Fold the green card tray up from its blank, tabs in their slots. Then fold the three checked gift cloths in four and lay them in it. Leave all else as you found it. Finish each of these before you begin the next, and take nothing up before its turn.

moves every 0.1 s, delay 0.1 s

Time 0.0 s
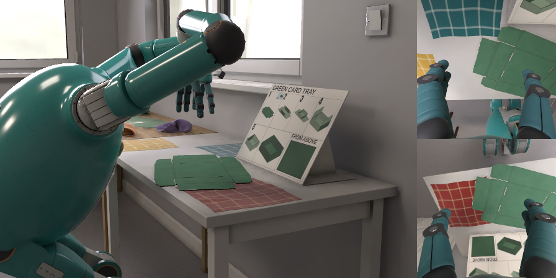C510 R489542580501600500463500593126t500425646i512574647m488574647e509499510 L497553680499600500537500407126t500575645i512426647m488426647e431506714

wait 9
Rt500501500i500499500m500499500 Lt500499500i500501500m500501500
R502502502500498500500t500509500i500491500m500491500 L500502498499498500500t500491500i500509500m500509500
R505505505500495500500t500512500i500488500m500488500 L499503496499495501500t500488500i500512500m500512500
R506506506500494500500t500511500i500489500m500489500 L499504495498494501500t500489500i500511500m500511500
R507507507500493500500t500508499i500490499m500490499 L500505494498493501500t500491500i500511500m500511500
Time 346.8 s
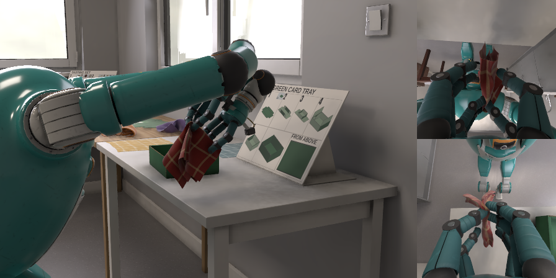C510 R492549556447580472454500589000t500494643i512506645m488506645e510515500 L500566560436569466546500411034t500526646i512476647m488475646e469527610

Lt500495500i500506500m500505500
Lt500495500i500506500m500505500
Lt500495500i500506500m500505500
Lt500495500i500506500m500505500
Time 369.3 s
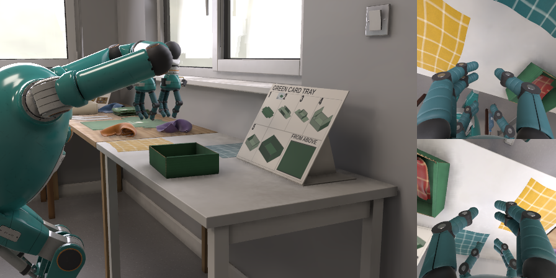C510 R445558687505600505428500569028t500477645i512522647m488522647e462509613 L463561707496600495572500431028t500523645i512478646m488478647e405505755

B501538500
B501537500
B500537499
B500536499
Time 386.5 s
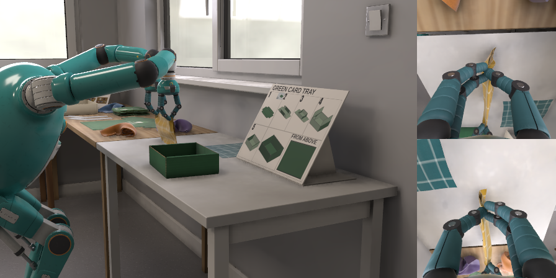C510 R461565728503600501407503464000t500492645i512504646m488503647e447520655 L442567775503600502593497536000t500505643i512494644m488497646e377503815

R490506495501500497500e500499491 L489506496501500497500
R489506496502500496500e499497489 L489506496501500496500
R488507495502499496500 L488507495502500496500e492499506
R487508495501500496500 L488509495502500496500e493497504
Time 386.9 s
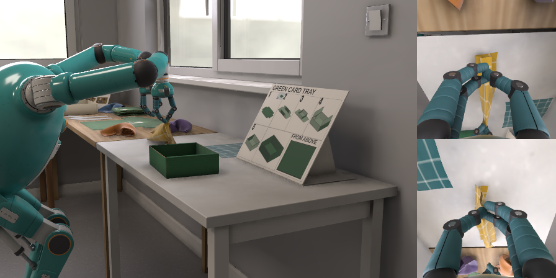C510 R457567726509600503407509464000t500492645i512504646m488502647e447520651 L438569773509600503593491536000t500501641i512496644m488501645e374503817

R490505497501500497500 L491505496501500497500
R495504498 L495504498m500507496
hold
R500500500 L500500500500500500500
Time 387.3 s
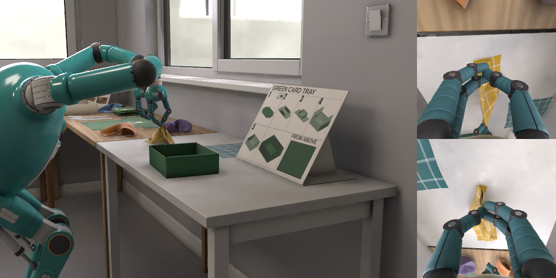C510 R453570724513599505408514464000t500493645i512504646m488502647e447520648 L434572772513599505592486536000t500501641i512496644m488501645e371502819

Lt500496499i500502500m500505498
L500500500t500502501i500497501m500499500
Lt500505502i500495502m500497501
Lm500497501
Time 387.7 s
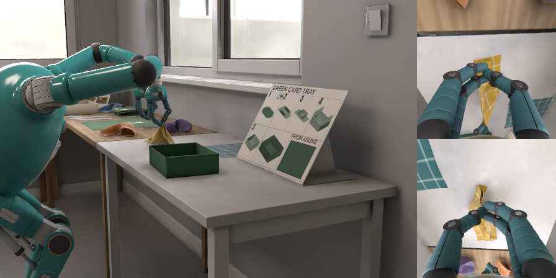C510 R453570724513599505408513463000t500493645i512504646m488502647e446520648 L434572772513599505592486536000t500502642i512494645m488499645e371502819

hold
hold
Lt500504501m500497501
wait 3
Li500501500
Lt500504501m500496501
hold
hold
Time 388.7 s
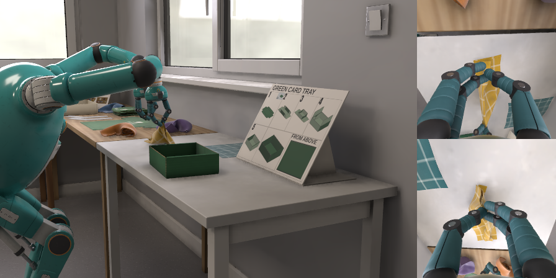C510 R453570724513599504408513463000t500493645i512504646m488502647e447520648 L434572772513599505592486536000t500505642i512491646m488499645e372502819

Lt500499500i500501500m500500499
Lt500505502i500500501m500498501
Lt500502502i500503501
Lm500499501
Li500504500
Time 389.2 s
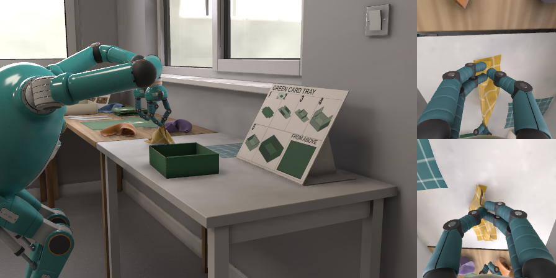C510 R453570724513599505408513463000t500493645i512504646m488502647e447520648 L434572772513599505592486536000t500510644i512492646m488495647e372502819

Lt500498501
Lt500497501m500501500
Lt500497500
Lt500498499i500503499m500503499
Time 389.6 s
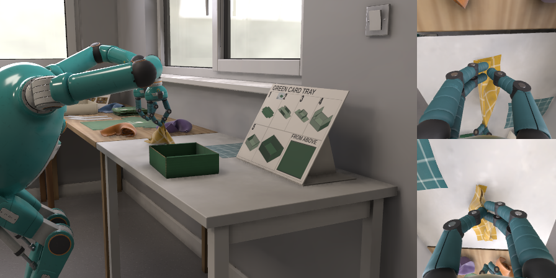C510 R453570724513599504408513463000t500493645i512504646m488502647e447520648 L434572772513599505592486536000t500509645i512496647m488495647e372502819

Lt500491496i500508497m500508497
Lt500486493i500512495m500512494
Lt500488494i500510495
Lt500495498i500504498m500504498
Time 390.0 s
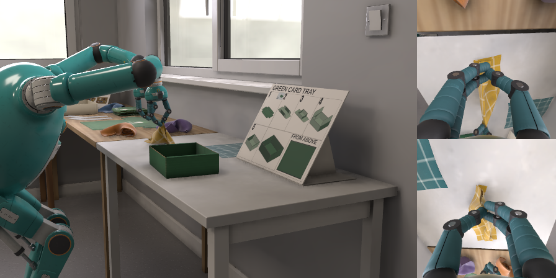C510 R453570724513599505408513463000t500493645i512504646m488502647e447520648 L434572772513599505592486536000t500506645i512497646m488497646e372502819

Lt500501500i500499500m500499500
hold
hold
Lm500501500
Li500501500
Lt500498500
hold
hold
Lt500499499
hold
hold
Lm500502499
hold
hold
hold
hold
hold
hold
hold
hold
hold
hold
hold
hold
hold
hold
hold
hold
hold
hold
hold
hold
hold
hold
hold
hold
hold
hold
hold
hold
hold
hold
hold
Ri500488494
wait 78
R500499500t500515493i500489495 L501501499497500500500m500501500
R500497500500500501500t500514493m500488494 L501502497494500499500t500506501i500494501m500493501
R501496501499500502500i500490495m500489494 L501503496493501499500t500518501i500481501m500480501
R501495501499500502500t500513494m500489495 L502503495492501499500t500524501i500472500m500472500
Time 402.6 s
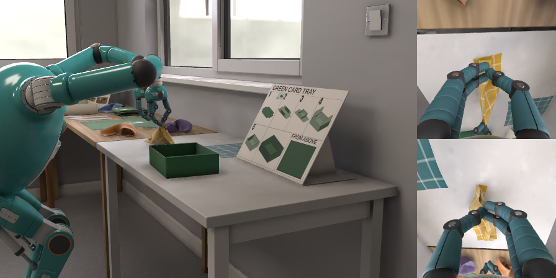C510 R453569724512599505408513463000t500493645i512504646m488502647e446520648 L434573771513599501592487537000t500507645i512497646m488497646e371503820

R500495501499500502500t500512494m500490495 L503503495490501498500t500522500i500475500m500475500
R500495500499500502500i500491495 L503503495489501498500t500514500
R500495500499500503500 L502504495489501498500
R501494500499500503500i500491496 L503504494488501498500
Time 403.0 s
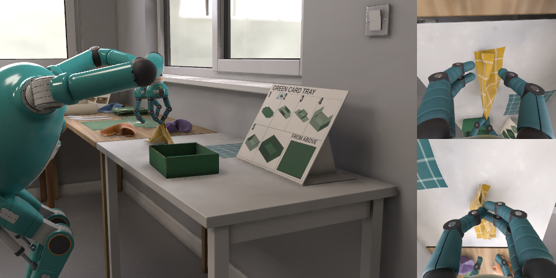C510 R453567725509600503408509463000t500493645i512504646m488502647e446519649 L435574768515598487592491537045t500532646i512470647m488470647e369506823

R501494501499500503500t500512495 L502505494488501499500
R501494501 L503505494488500499500
R501495501499500502500 L503505494489500498500
R500495501499500503500 L503504495489501498500
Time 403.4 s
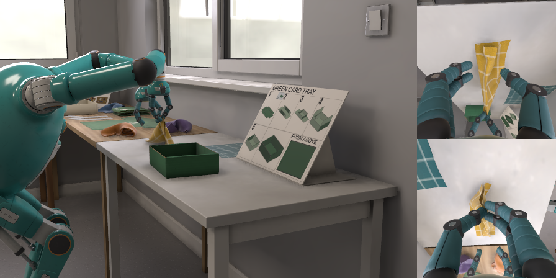C510 R453565725505600502407505463000t500493645i512505647m488502647e446519650 L436576765517594470593495538050t500534646i512467647m488467647e366511827

R500495501 L502504495489501498500
R501495500499500502500 L502504495490501498500
R501495500 L502503495492501499500
R500496500500500501500 L502502497494500499500
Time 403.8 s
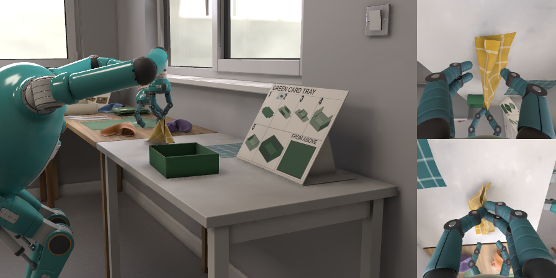C510 R453562725501600500407501463000t500493645i512505647m488502647e446518652 L437577763519588456593498537050t500534646i512467647m488467647e364516830

R500498500500500501500 L501501498496500499500
R500500500
hold
hold
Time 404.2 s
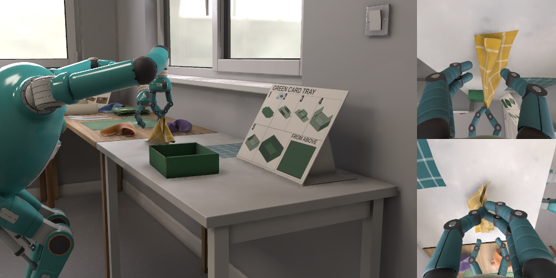C510 R453561725500600500407500463000t500493645i512505647m488502647e446518652 L438578761520585450593500537050t500534646i512467647m488467647e363519831

hold
hold
hold
hold
hold
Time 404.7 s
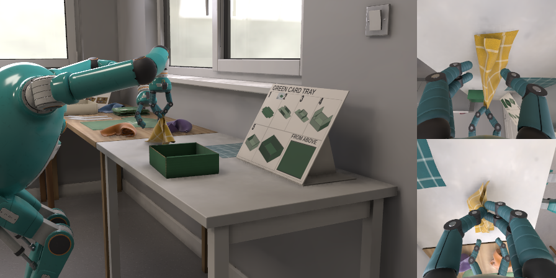C510 R453562725500600500407500463000t500493645i512505647m488502647e446518652 L438578762520585450593500537050t500534646i512467647m488467647e363519831

hold
hold
hold
hold
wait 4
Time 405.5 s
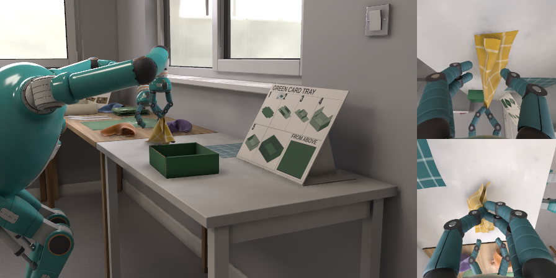C510 R453562725500600500407500463000t500493645i512505647m488502647e446518652 L438578762520585450593500537050t500534646i512467647m488467647e363518831

hold
hold
hold
hold
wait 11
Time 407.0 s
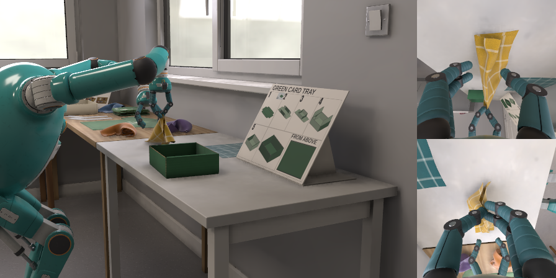C510 R453562725500600500407500463000t500493645i512505647m488502647e446518652 L438578762520585450593500537050t500534646i512467647m488467647e363518831

hold
hold
hold
hold
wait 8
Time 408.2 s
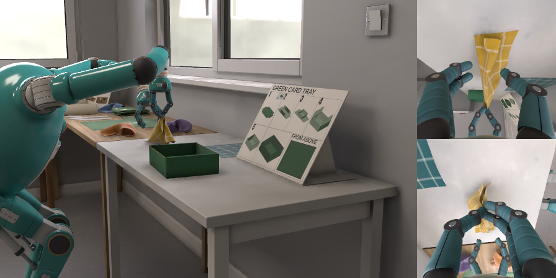C510 R453562725500600500407500463000t500493645i512505647m488502647e446518652 L438578762520585450593500537050t500534646i512467647m488467647e363518831

hold
hold
hold
hold
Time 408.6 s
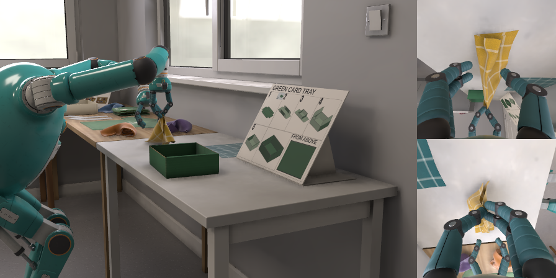C510 R453562725500600500407500463000t500493645i512505647m488502647e446518652 L438578762520585450593500537050t500534646i512467647m488467647e363518831

hold
hold
hold
hold
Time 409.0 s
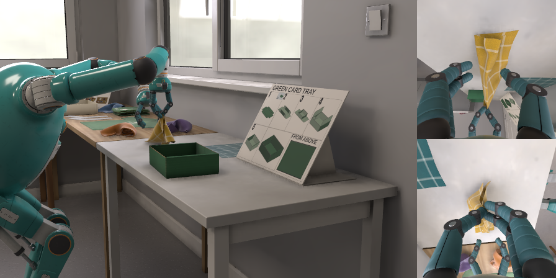C510 R453562725500600500407500463000t500493645i512505647m488502647e446518652 L438578762520585450593500537050t500534646i512467647m488467647e363518831

hold
hold
hold
hold
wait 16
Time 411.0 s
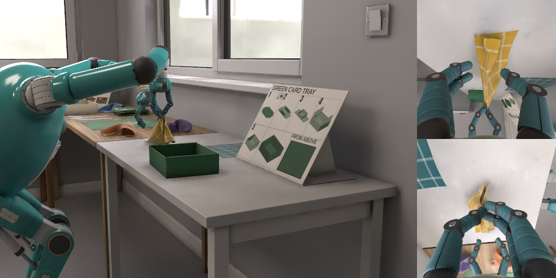C510 R453562725500600500407500463000t500493645i512505647m488502647e446518652 L438578762520585450593500537050t500534646i512467647m488467647e363518831

L501503499t500499500i500501500m500501500
L502505497t500495499i500504499m500503499
L502507495t500496500i500504500m500504500
L503508494t500497499i500503499
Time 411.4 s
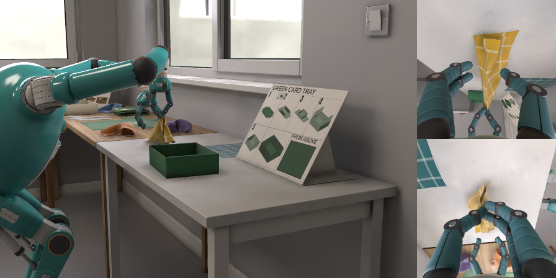C510 R453562725500600500407500463000t500493645i512505647m488502647e446518652 L438579761520585450593500537048t500533646i512468647m488468647e364519830

L503509494t500493499i500506499m500506499
L503509495t500498500i500501500m500501500
L503509495t500494499i500504499m500504499e506499496
L503508495t500502501i500499501m500499501e507498495
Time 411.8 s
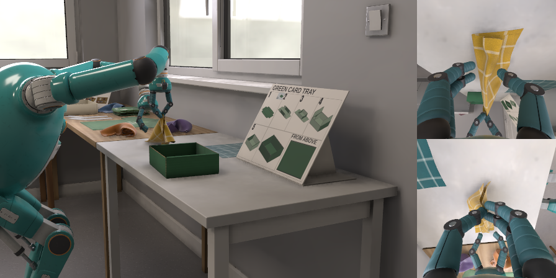C510 R453562725500600500407500463000t500493645i512505647m488502647e446518652 L439583758520585450593500537037t500527645i512473646m488473646e367521829

L503506495e505501497
L502506496
Li500499500
hold
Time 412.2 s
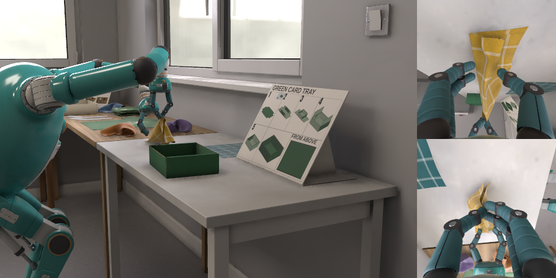C510 R453562725500600500407500463000t500493645i512505647m488502647e446518652 L440586756520585450593500537039t500528646i512472647m488472647e369521828

L500500500
hold
hold
hold
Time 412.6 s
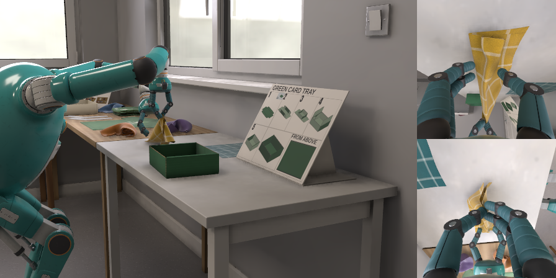C510 R453561725500600500407500463000t500493645i512505647m488502647e446518652 L441586756520585451593500537040t500529646i512472647m488472647e369521828

hold
Lt500495500i500505500m500506500
hold
Lt500495500i500505500
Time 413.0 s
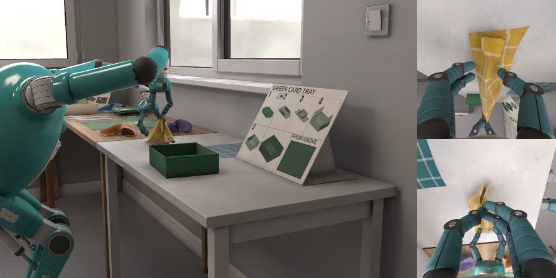C510 R453562725500600500407500463000t500493645i512504647m488502647e446518652 L441586756520585451593500537039t500528646i512473647m488472647e369521828

Lt500495500i500505500m500506500
Lt500495500i500505500m500506500
Lt500495500i500505500m500506500
Lt500495500i500505500m500506500
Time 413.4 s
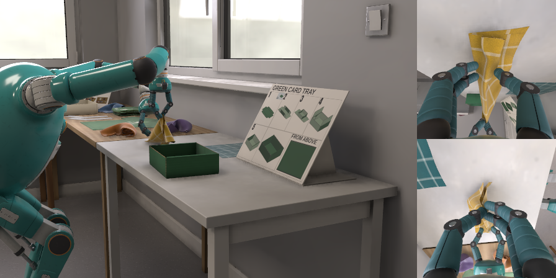C510 R453562725500600500407500463000t500493645i512504647m488502647e446518652 L441586756520585451593500537025t500521646i512479647m488480647e369521828

Lt500495500i500505500m500506500
Lt500495500i500505500m500506500
Lt500495500i500505500m500506500
Lt500495500i500505500m500506500
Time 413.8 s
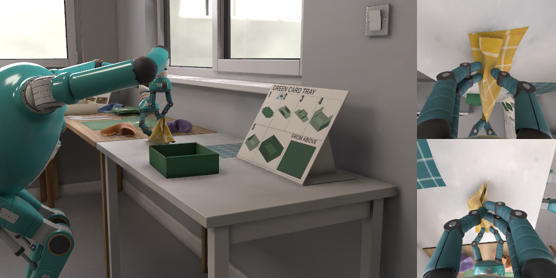C510 R453562725500600500407500463000t500493645i512504647m488502647e446518652 L441586756520585451593500537013t500515646i512484647m488486647e369521828

Lt500495500i500505500m500506500
Lt500495500i500505500m500506500
Lt500495500i500505500m500506500
Lt500495500i500505500m500506499
